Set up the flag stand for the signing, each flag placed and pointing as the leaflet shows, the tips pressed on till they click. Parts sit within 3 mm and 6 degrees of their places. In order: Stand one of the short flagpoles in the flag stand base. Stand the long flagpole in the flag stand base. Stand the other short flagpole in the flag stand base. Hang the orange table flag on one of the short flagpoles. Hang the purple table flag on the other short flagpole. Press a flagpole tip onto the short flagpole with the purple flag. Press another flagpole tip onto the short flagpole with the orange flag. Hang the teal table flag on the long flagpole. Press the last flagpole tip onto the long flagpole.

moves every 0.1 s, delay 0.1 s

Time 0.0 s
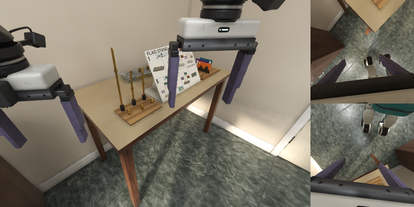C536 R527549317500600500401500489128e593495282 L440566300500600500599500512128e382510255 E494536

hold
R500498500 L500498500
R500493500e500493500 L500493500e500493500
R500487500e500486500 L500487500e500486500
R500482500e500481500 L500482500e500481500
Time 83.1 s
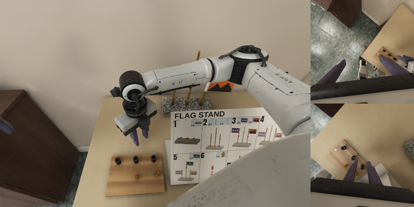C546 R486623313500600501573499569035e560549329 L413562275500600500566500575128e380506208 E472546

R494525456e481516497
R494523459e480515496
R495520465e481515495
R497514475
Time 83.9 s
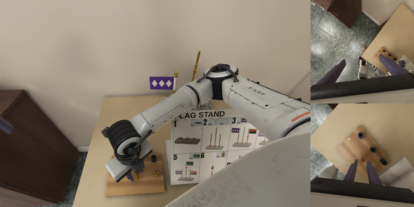C546 R483637289500600500573500569035e547560326 L413562275500600500566500575128e380506208 E472546

R500506499
R500513499
R500520499
R500523500
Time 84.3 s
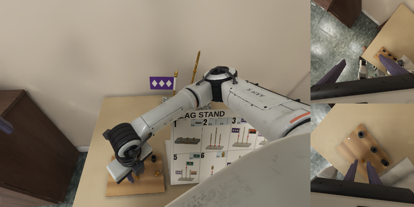C546 R483641288500600500573500569035e547561326 L413562275500600501566499575128e380506208 E472546

R500519500
R500512500
R500506500
hold
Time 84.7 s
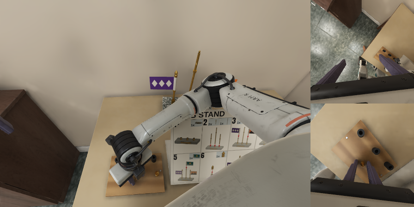C546 R483648288500600500573500569035e547565324 L413562275500600501566499575128e380506208 E472546

hold
R500499500500500500466
hold
hold
hold
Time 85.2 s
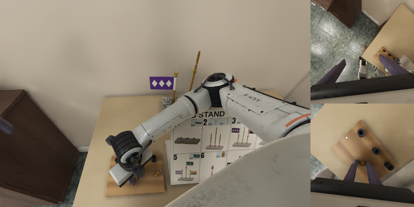C546 R483648288500600500573500569022e547565324 L413562275500600500566499575128e380506208 E472546

hold
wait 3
R500491500
R500480501
R501465503
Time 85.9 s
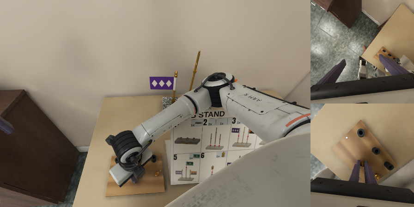C546 R483647288500600500573500569015e547565325 L413562275500600500566500575128e380506208 E472546

R503454507
R506451514e510471509
R509453521e515469508
R513458528
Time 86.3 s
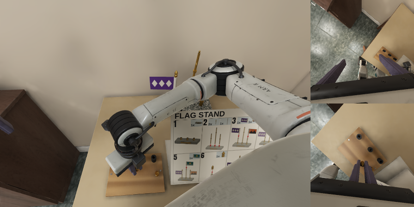C546 R484628292500600500573500569015e550555328 L413562275500600501566499575128e380506208 E472546

R515464535
R517470540
R519476544
R521480546
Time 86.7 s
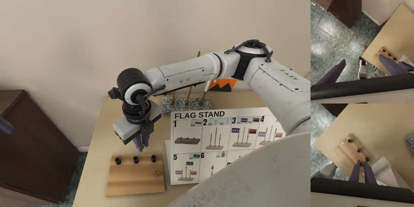C546 R490612306500600500573500569015e562544330 L413562275500600501566499575128e380506208 E472546

R523482546
R526484544
R528484542
R532485540
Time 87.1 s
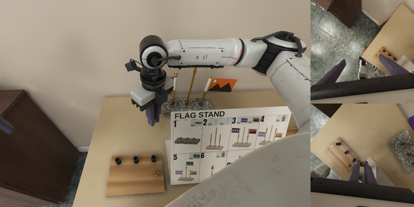C546 R500603326500600500573500569015e576540328 L413562275500600501566499575128e380506208 E472546

R534485539
R536485537
R539487535
R541488532
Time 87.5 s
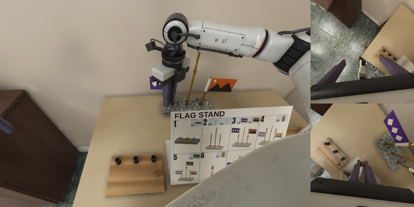C546 R515597344500600500573500569015e587538324 L413562275500600501566499575128e379506208 E472546

R543488530e523493487
R543488530
R543488530
R543488530
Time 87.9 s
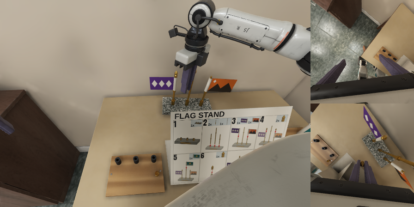C546 R534592357500600500573500569015e597536318 L413562275500600501566499575128e379507208 E472546

R543488530
R544489530
R543491530
R540497527
